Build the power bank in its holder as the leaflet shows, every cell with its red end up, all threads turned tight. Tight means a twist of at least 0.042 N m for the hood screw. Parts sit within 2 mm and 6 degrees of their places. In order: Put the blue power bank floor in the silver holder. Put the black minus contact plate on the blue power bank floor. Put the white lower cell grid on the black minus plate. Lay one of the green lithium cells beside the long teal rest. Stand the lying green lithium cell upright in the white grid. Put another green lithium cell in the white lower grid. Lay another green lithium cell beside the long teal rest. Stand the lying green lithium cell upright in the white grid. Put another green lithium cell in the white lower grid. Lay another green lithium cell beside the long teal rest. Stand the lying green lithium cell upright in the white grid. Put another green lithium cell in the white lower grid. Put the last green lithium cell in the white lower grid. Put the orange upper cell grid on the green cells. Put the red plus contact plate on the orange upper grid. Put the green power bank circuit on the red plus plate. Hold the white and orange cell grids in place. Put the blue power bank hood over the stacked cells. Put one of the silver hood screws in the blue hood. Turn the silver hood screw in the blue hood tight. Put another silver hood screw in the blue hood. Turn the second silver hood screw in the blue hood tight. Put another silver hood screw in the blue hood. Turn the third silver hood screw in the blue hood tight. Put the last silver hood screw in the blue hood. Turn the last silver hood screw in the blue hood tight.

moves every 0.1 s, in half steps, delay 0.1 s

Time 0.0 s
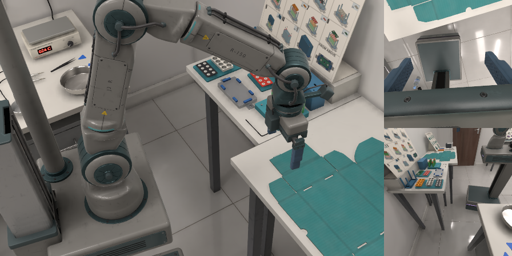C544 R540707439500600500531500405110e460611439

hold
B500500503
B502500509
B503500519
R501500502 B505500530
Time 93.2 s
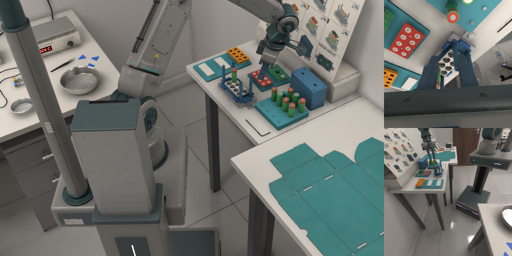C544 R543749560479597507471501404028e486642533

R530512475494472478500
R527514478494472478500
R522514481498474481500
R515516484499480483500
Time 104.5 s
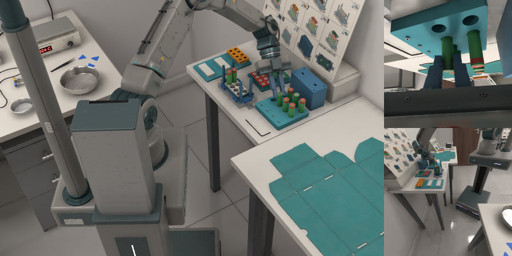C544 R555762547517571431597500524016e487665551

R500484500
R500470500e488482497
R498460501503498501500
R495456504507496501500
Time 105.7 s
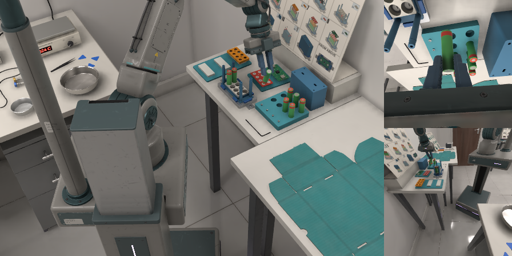C544 R544747563516593468590500544017e480641535

R465500554530482517500
R465502552530482517500
R467504553530484517500
R467506553529484520500
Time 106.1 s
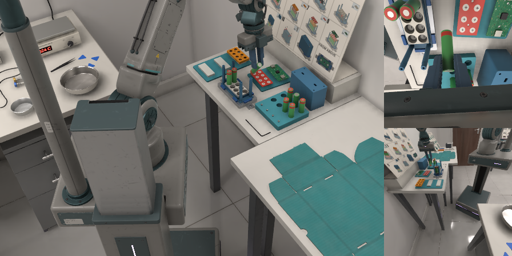C544 R537748574507599490584500555017e483637529

R466508551527484520500
R466508551527484520500
R466510551528482522500
R466512551528482522500
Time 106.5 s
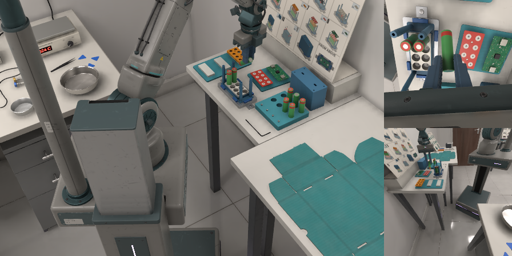C544 R530749585492599509576500565017e490638525

R467514553526484523500
R467516553524484524500
R468520550524484524500
R469522547525484526500
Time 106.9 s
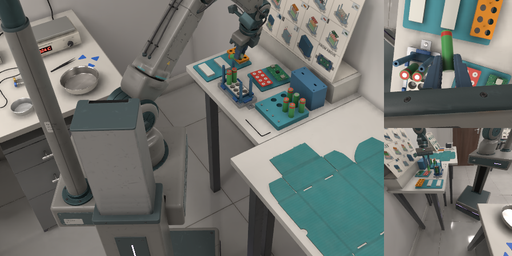C544 R523753596473593525568500573017e500643523

R469526547523484527500
R471530547522482527500
R471536542522484527500
R477540535519486526500
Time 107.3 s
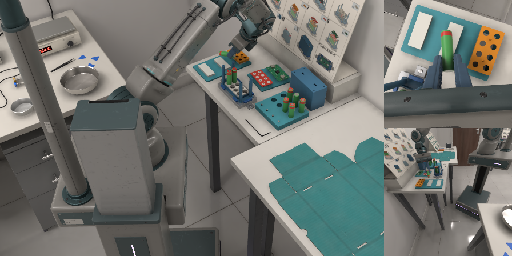C544 R516759605452581534558500581017e512656523

R484540523515486524500
R491540513513490518500
R496536506507494510500
R498528501
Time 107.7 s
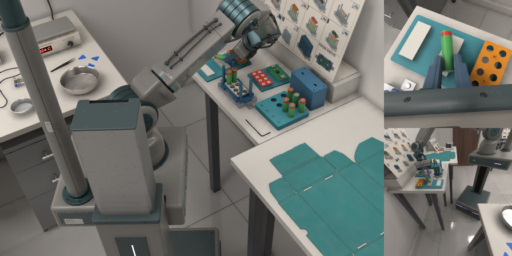C544 R514767609439571537552500585017e519670524

R498518501e499510507
Re495500504
hold
hold
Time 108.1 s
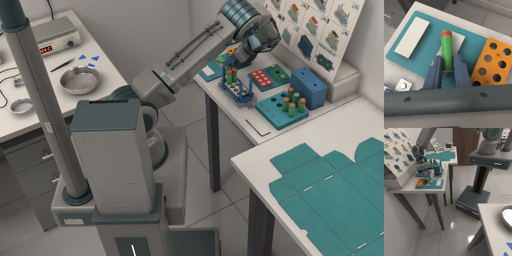C544 R514769609439571536552500586017e519672525

R500500500500500500511
hold
hold
hold
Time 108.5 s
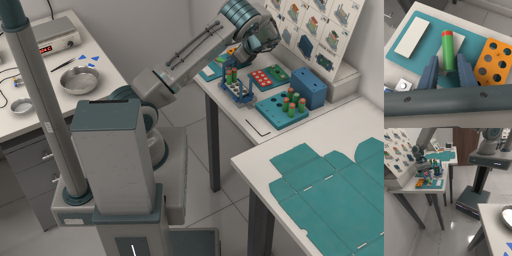C544 R514769609439571536552500586028e519672525

hold
R500500500497500495500
R498500501495500489500
R495500503489500481500
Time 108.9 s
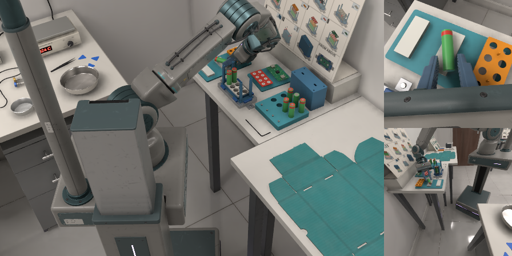C544 R514769609442573535552500585028e518670526

R495500503485500476500
R493498503482500471500
R495498503480500467500
R493498503479500465500
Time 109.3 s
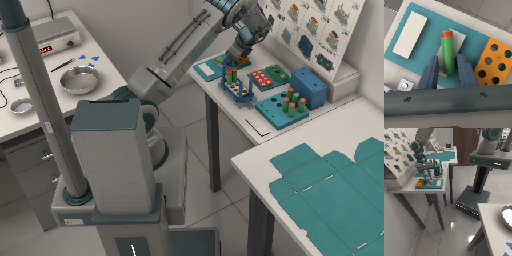C544 R512769609458587525552500585028e507661533

R494498505479500465500
R494498505478500466500
R495500503478500468500
R493500503480500467500
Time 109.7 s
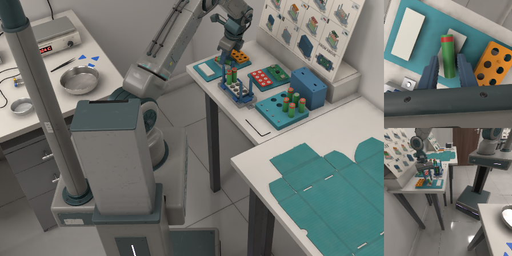C544 R511769610481597512552500586028e492656542

R493500503479500465500
R494498505479500465500
R494498505479500465500
R495500503478500466500
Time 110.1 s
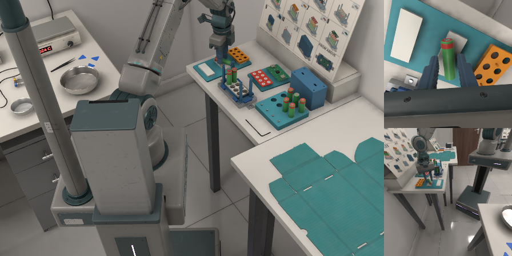C544 R509769611505600498552499585028e476655550

R493500503478500466500
R494500505480500467500
R494502505480500467500
R494500505479500465500
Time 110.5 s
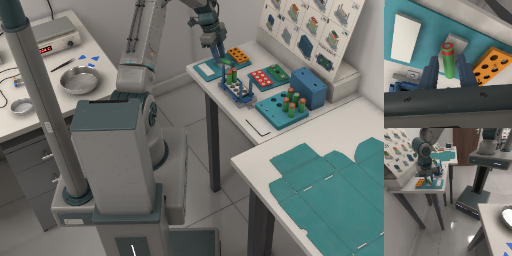C544 R508769612528594483552499586028e460661558

R493502503478500466500
R493502503478500468500
R493500503481500469500
R493500503484498470500
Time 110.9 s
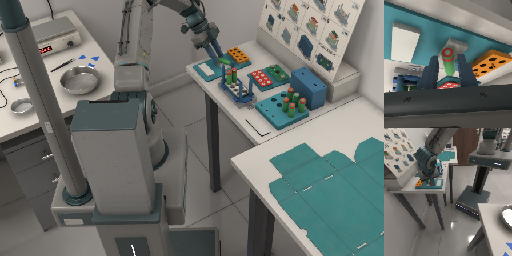C544 R506769612549582470552500586028e448671564

R495500503486498475500
R498500501490500483500
R499500503492500488500
hold
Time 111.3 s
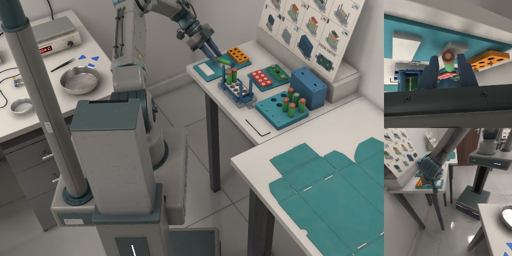C544 R506769613560572465551499586028e442678566

hold
hold
hold
hold
R502502499500502500500
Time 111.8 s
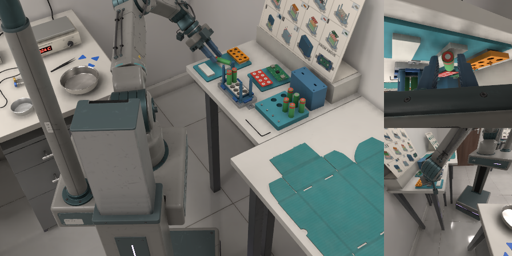C544 R505770613561571465551499586028e442678566

R505502497500502500472
hold
R502500499
hold
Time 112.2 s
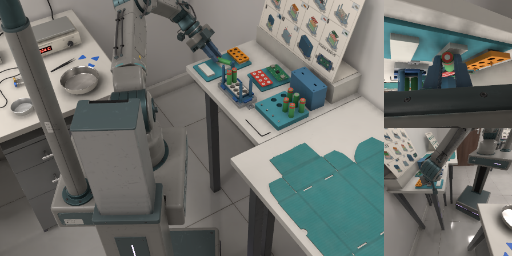C544 R506770613561571464552499586017e442679566

R500498500
R500488500502502504500
R502476499504504509500
R503462496509506515500e517454483
R501454493515508522500
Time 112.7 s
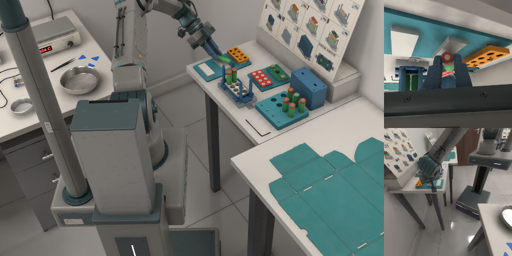C544 R506766612555576465554500584017e444673565

R502448490520512528500
R507446486523512531500
R509446481523512531500
R509446476522512529500
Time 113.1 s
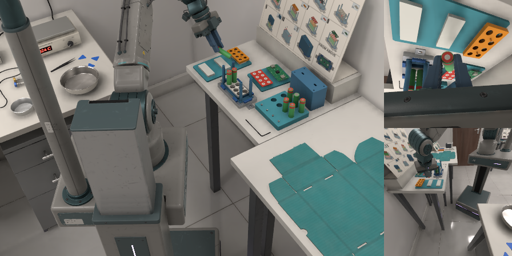C544 R507754610535590474561499580017e454657556

R510450473522514529500
R512454470525514530500
R513456465527512529500
R514456463526512528500
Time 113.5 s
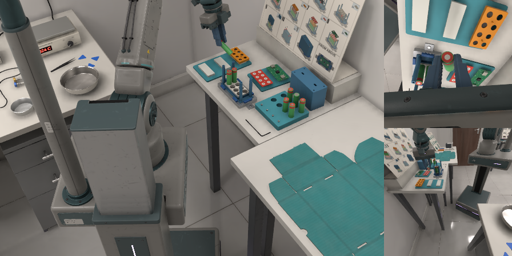C544 R510744604513598489568499573017e464643544

R514460460526512528500
R515464457526512528500
R516468455528512527500
R518470454529512524500
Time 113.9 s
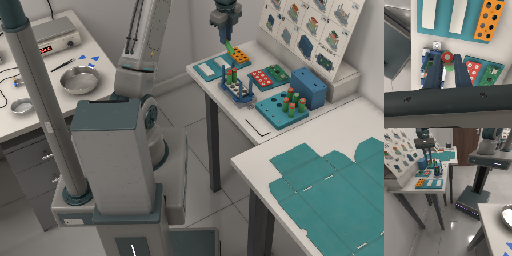C544 R514736595493599508574500567017e473632529

R517474452529512524500
R518480449529512524500
R520486449529512524500
R520492449531512523500
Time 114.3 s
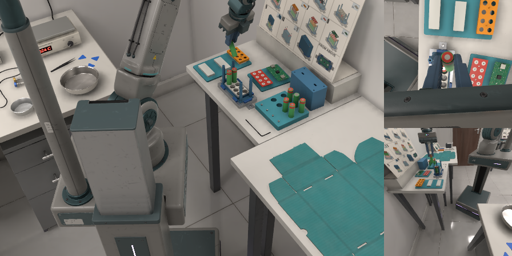C544 R518732585478593530580500560017e481627514

R518502449531512523500
R517514450532512521500
R513528461531512519500
R509538472528510518500e553522477
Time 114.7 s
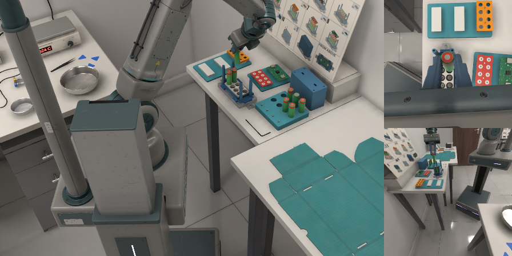C544 R522734575468580552585500552017e490627504

R506546484522508514500
R504550494515506508500
R499560498
R498568501
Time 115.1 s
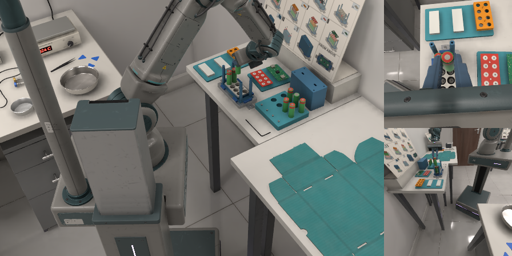C544 R523745573465570562587500549017e501634503

R500558500500500500500
R500538500
R500516500
R498506501
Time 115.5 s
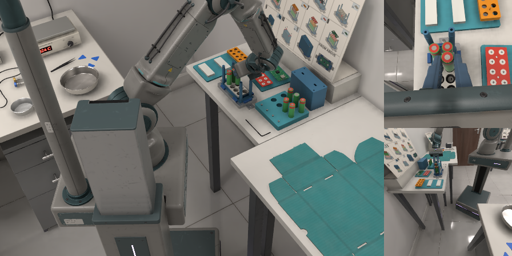C544 R523754573465570562587500549017e506639505

R500500500
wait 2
R500500500
R498502501
R498506501
R498510501
